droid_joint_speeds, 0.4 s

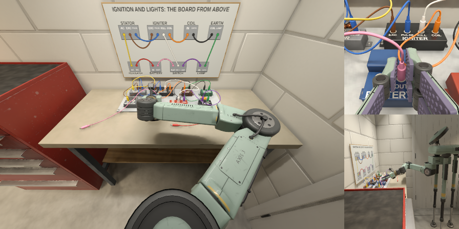R joints 52 96 -84 134 -147 84 86, 779 92 70, 91 -1 -41, 0 -100 0, 10. Torso joints 484. Base. Head 0 43. Camera 237 0 439, 73 0 -68, 0 -100 0

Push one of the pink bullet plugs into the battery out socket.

[0.00, 0.04, 0.10, -0.01, 0.10, 0.02, -0.04, 0.83, 0.000, 0.000, 0.000, 0.000, 0.00, 0.00]
